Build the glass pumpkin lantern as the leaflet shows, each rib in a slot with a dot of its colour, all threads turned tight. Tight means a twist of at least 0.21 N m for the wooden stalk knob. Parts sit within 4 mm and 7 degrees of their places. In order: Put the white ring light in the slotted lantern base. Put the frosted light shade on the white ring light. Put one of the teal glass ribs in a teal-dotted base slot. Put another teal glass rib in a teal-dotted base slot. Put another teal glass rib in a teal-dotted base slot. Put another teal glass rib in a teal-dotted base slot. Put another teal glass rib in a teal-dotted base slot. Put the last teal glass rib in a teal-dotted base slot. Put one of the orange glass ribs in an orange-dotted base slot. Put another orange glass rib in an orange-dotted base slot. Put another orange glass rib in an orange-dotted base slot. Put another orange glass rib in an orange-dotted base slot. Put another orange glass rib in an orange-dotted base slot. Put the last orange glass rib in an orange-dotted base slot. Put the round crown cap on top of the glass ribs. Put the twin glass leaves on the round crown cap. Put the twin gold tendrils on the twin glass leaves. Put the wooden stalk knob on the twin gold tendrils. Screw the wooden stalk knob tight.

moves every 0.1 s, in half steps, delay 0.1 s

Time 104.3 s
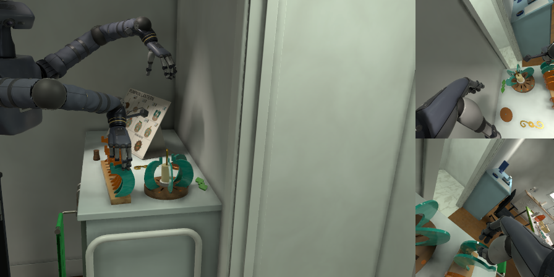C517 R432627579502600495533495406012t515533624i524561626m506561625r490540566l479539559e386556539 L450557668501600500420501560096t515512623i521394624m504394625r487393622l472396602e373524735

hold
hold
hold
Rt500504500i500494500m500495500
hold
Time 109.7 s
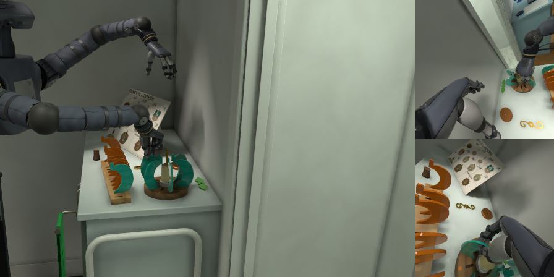C517 R448627612503600507527492596001t515538624i524554626m506555625r490543556l478541551e383575534 L450557667501600500420501560096t515512623i521394624m504394625r487393622l472396602e373524735

Rt500506499i499497499m500497499
R500500498500498500500t500499500i500499500m500499500
R500498498t500499500i500502500m500502500
R500496500500502500500t500498500i500503500m500503500
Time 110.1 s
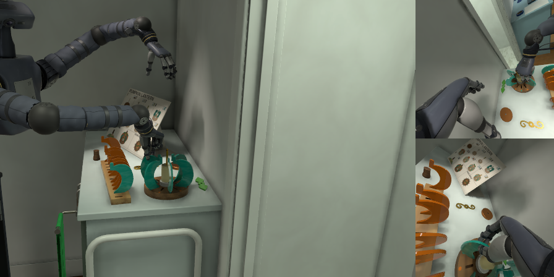C517 R449627612503600507526492596003t515536624i524554626m507555626r490543556l478541551e383575534 L450557668501600500420501560096t515512623i521394624m504394625r487393622l472396602e373524736

R500488500t500497500i500504500m500504500
R500478498i500503500
R498464498t500499500i500504500m500503500r500499502l500499501
R496454496500502500500r500498506l501498505
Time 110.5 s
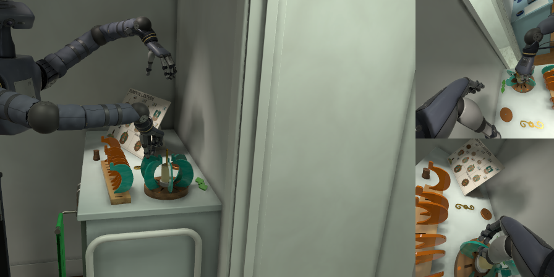C517 R449624612503600507527492596010t515533624i524558626m507559626r490543556l478541551e383573533 L450557668501600500420501560096t515512623i521394624m504394625r487393622l472396602e373524736

R494462490500520500500r500498504l500499504e493462480
R489480485498542500500r500497504l500499503
R483490481498556500500r500498504l500500502
R481494479500562502500i500499500
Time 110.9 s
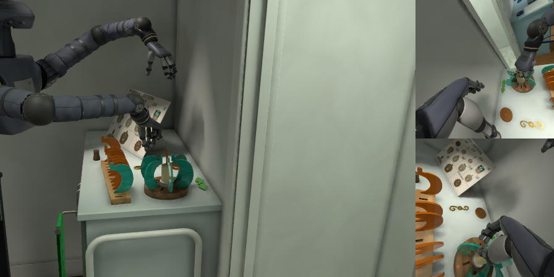C517 R447617609505600505547494588012t515534624i524561626m507561626r490540561l478540555e379563526 L450557668501600500420501560096t515512623i521394624m504394625r487393622l472396602e373524736

R481494479502564502500l501500502e481470475
R481496481500566502500r500500502e485502479
R481496481500568500500l500500502e491504488
R483494477500576500500r500501501l500500502
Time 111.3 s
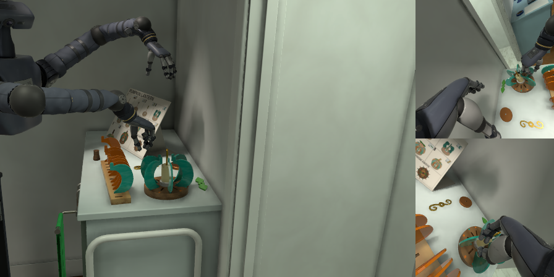C517 R442616604505600503583494555012t515534624i524560626m507561626r490539565l479539558e376560522 L450557668501600500420501560096t515512623i521394624m504394625r487393622l472396602e373524736

R479492473500586500500
R479490473500590500500
R477494473500592502500e526488539
R477496473500592502500
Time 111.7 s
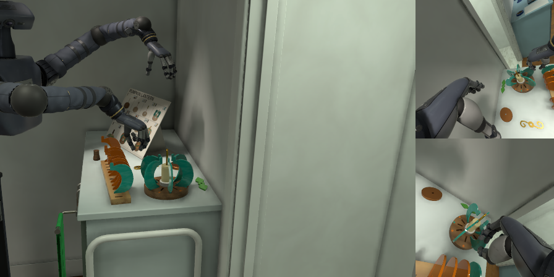C517 R438614598507600500600493493012t515534624i524560626m507561626r490540566l479539559e379559526 L450557667501600500420501560096t515512623i521394624m504394625r487393622l472396602e373524735

R479494471500592502500
R477496471500592502500e529492553
R475500471498590504500e525462557
R477506473498584504500e519448555
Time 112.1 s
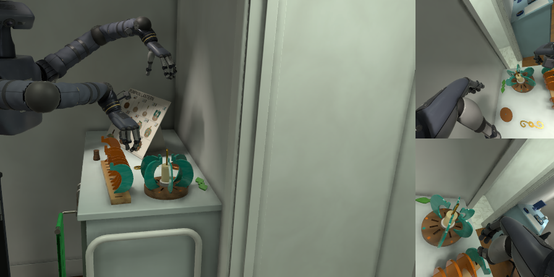C517 R433613592505600497572494431012t515534624i524560626m507561626r490540566l479539559e385555537 L450557668501600500420501560096t515512623i521394624m504394625r487393622l472396602e373524736

R481516477498574502500e512452549
R487528485500550502500e510470542
R494534494500522502500e507492524
R498528498500506502500e504504510
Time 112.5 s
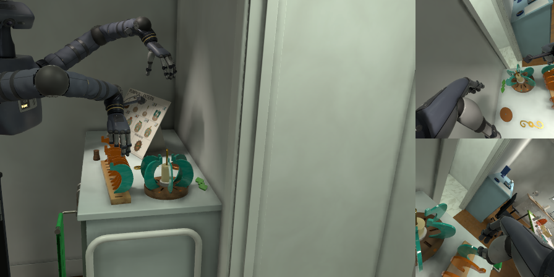C517 R429618587503600495534495406012t515534624i524560626m507561626r490540566l479539559e387549544 L450557668501600500420501560096t515512623i521394624m504394625r487393622l472396602e373524736

R498514498
hold
hold
R500502500
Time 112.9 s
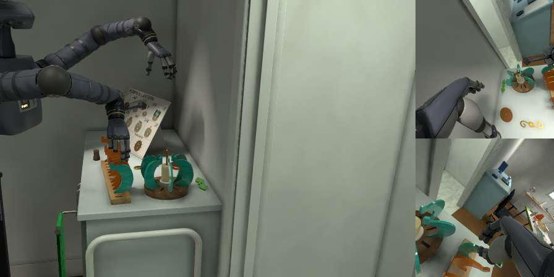C517 R429621587502600495533495406012t515534624i524560626m507561626r490540566l479539559e387549545 L450557667501600500420501560096t515512623i521394624m504394625r487393622l472396602e373524735

R500514500
R500528500
R500534500
R500530500
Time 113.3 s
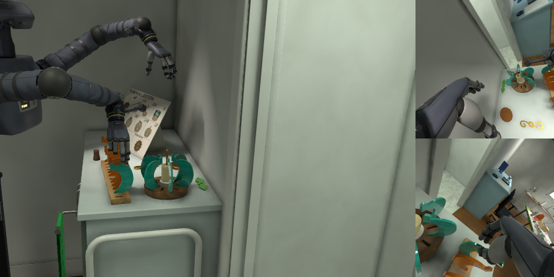C517 R429625587502600495533495406012t515534624i524560626m507561626r490540566l479539559e388552545 L450557668501600500420501560096t515512623i521394624m504394625r487393622l472396602e373524735

R500518500
hold
hold
Rt500504500i500495500m500495500
Rt500505500i500494500m500494500
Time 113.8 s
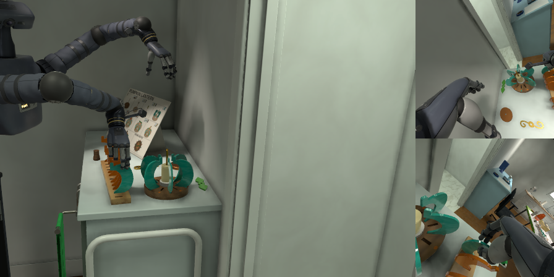C517 R429628587502600495533495406011t515534624i524560626m507560626r490540566l479539559e388554546 L450557668501600500420501560096t515512623i521394624m504394625r487393622l472396602e373524735

Rt500505500i500493500m500494500
R500500500500502500500t500505500i500494499m500494499
Rt501504499i499497499m500498499
Rt501509497i498496498m499497498r500500498l500500498
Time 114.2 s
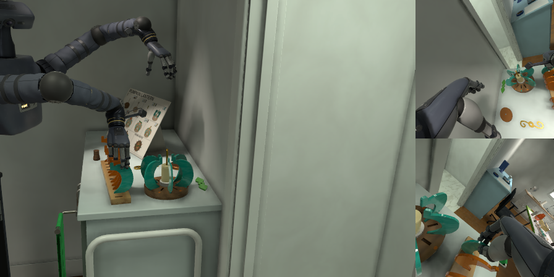C517 R429628587502600495532495405003t515536625i525554626m507554626r490540566l479539559e388554546 L450557668501600500420501560096t515512623i521394624m504394625r487393622l472396602e373524735

Rt502513495i498495498m499496497r500500497
Rm499495497l501500497
Rt502512496i499493497m500493497r500500497
R500502500i498492497r500500497l501501498
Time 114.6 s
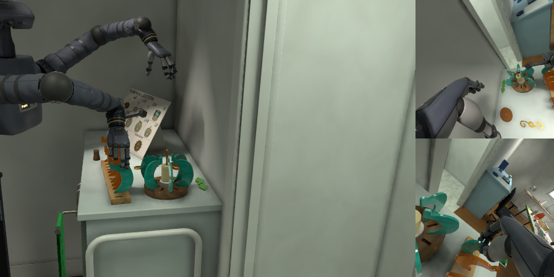C517 R429628587502600495532495405001t515538624i524554626m506555625r491540562l479540556e388554546 L450557668501600500420501560096t515512623i521394624m504394625r487393622l472396602e373524735

Rt501512496l500500498
Ri498493498r500500497l500500498
hold
Rr500501497l500501498
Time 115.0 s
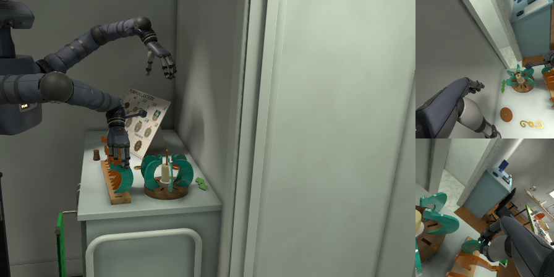C517 R429628587502600495532495405001t515538624i524554626m507554625r491540559l479540554e388554546 L450557668501600500420501560096t515512623i521394624m504394625r487393622l472396602e373524735

R500494500
R498484500
R500472498m499494497r499501499l500501498
R500464498
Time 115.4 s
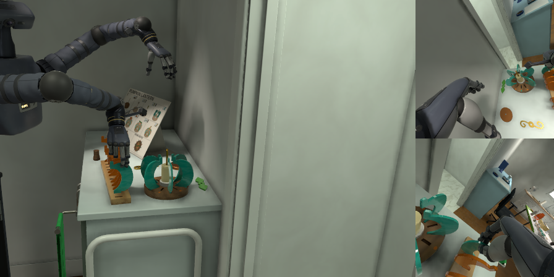C517 R429625587502600495532495405001t515538624i524554626m507554626r490541557l479541552e388552545 L450557668501600500420501560096t515512623i521394624m504394625r487393622l472396602e373524735

R500446500e490452500
R500422500r500501499e484426507
R502398504500496500500e475406511
R504384510500490500500e470412509
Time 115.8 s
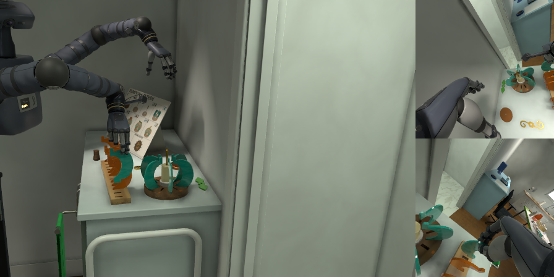C517 R430609587502600495533495406001t515538624i524554626m507555626r490542556l478542551e384538546 L450557667501600500420501560096t515512623i521394624m504394625r487393622l472396602e373524735

R517384523500474500500e472434507
R534394540500452500500e478452509
R551414558498434500500e487468511
R561442569498420500500
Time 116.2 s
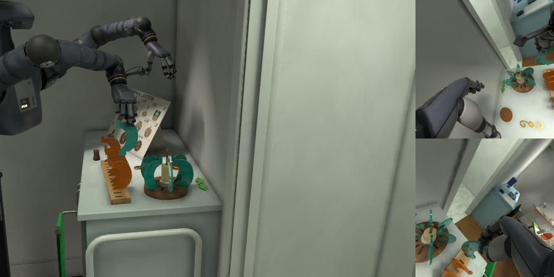C517 R437586596503600496563495422001t515538624i524554626m507554625r490542556l478542551e379526548 L450557668501600500420501560096t515512623i521394624m504394625r487393622l472396602e373524735

R566462577500412500500
R566474577502410498500
R566486573502410498500
R564504571502414498500
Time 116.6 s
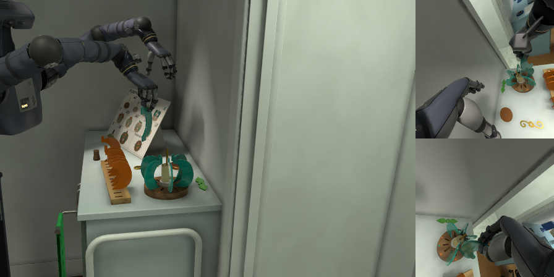C517 R451579613505600498598495479001t515538624i524554626m507554625r490542556l478542551e382530549 L450557668501600500420501560096t515512623i521394624m504394625r487393622l472396602e373524735

R555536561502426498500
R542574548502442498500e526562507
R528604533502462498500e522564503
R513620513502482498500e518562499
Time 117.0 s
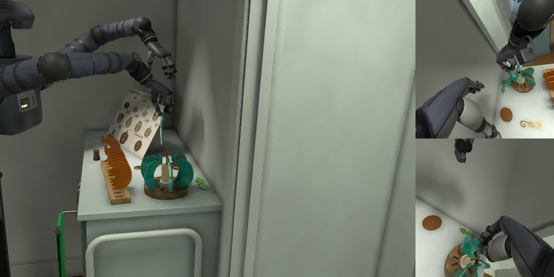C517 R461593624505600501597495523001t515538624i524554626m507554625r490542556l478542551e387543551 L450557668501600500420501560096t515512623i521394624m504394625r487393622l472396602e373524736

R502620502
R498610498
R498590500
R498562500500500500500
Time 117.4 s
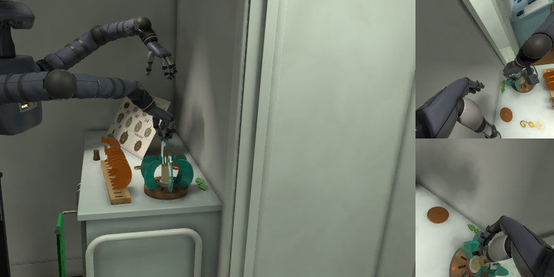C517 R462616624506600502596494526001t515538624i524554626m507555626r490542556l478542551e390555551 L450557667501600500420501560096t515512623i521394624m504394625r487393622l472396602e373524735

R498536500
R498514500
hold
hold
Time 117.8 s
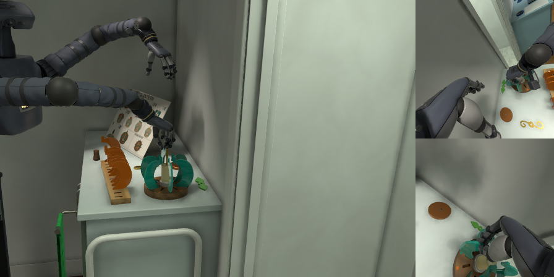C517 R461621624506600501596494526001t515538624i524554626m507555625r490542556l478542551e390558551 L450557668501600500420501560096t515512623i521394624m504394625r487393622l472396602e373524735

hold
R500502502498502498500e502492510
R500506504494504498500
R500512504
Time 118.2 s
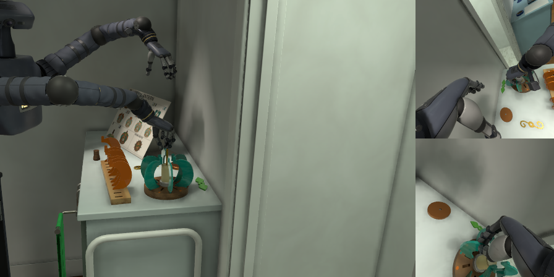C517 R461622625507600499597494524001t515538624i524554626m507555626r490542556l478542551e391557553 L450557667501600500420501560096t515512623i521394624m504394625r487393622l472396602e373524735

R500516500
R500520498
R500518498
R498510500
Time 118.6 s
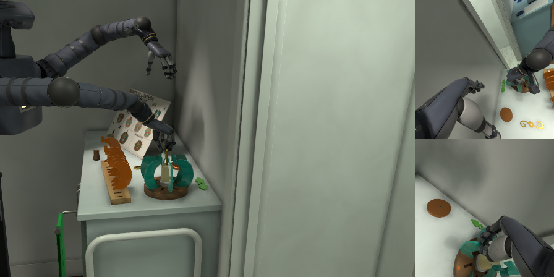C517 R462626625506600499597494524001t515538624i524554626m507555626r490542556l478542551e391559554 L450557668501600500420501560096t515512623i521394624m504394625r487393622l472396602e373524735

hold
hold
R500502500
Rt501509497i499495498m499496498r500501500
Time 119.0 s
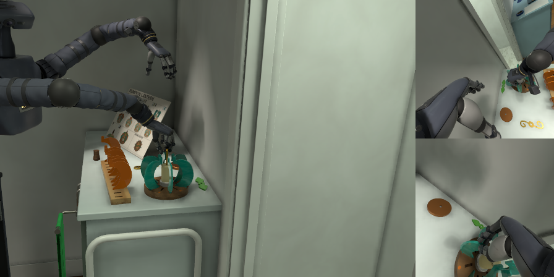C517 R461626625507600499597494524001t514538624i524554626m507555625r490542556l478542551e391559554 L450557668501600500420501560096t515512623i521394624m504394625r487393622l472396602e373524735

Rt500503499i500498499m500499499r500501500
Rt500499500i500501500m500501500r500499500
Rt500498500i500502500m500502500r500499500
R500498500t500497500i500503500m500503500
R500494500t500496500i500504500m500504500
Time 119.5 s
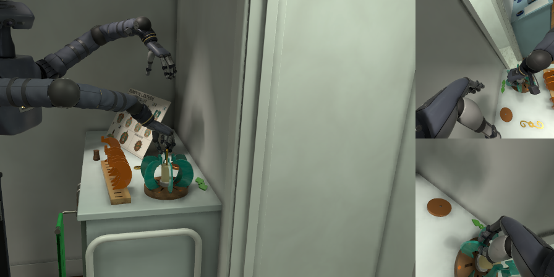C517 R461626625506600499597494524006t514535624i524556626m507557625r490542556l478542551e391559554 L450557668501600500420501560096t515512623i521394624m504394625r487393622l472396602e373524735

R500484500i500506500m500504500r500500503l500499504
R498470498t501499500i500504500r500499504l500499503
R494458500r500498507l501498505
R486460507500492500500r500499505l500500503
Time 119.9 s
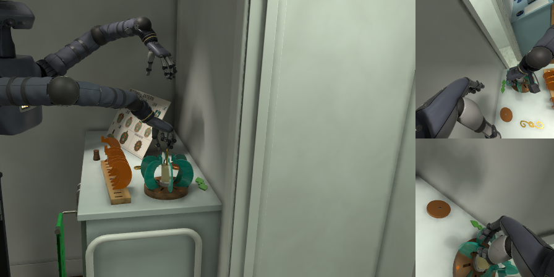C517 R461620625507600499597494524013t515533624i524561626m507561625r490541561l478540554e390556553 L450557668501600500420501560096t515512623i521394624m504394625r487393622l472396602e373524735

R475470515500482500500i500499500r500500504l500500503e493478486
R452482532500462500500r500500502l500500502e493484482
R430490549500442500500r500500502e493494478
R415494560502430502500l500500501e495500482
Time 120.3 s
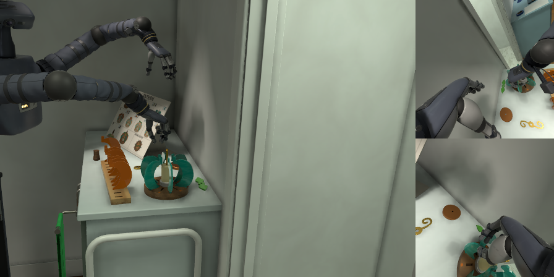C517 R451616632507600500586494550012t515533624i524560626m507561625r490540565l478540558e389553549 L450557668501600500420501560096t515512623i521394624m504394625r487393622l472396602e373524735

R407494567502426502500l500500501
R405494567500424502500
R405494569500422502500
R405494571502422504500l501499501
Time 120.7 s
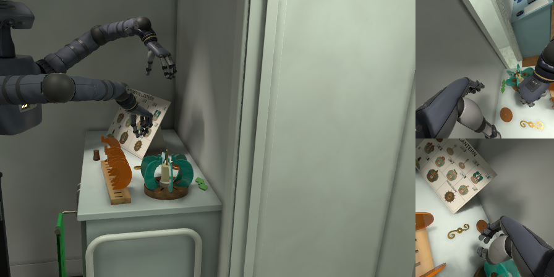C517 R430614647505600504545495589012t515533624i524560626m507561625r490540566l478540559e389556549 L450557668501600500420501560096t515512623i521394624m504394625r487393622l472396602e373524735

R405494569500424504500
R405498569500424502500
R409502566500426502500e513542561
R425512556500438504500e509536562
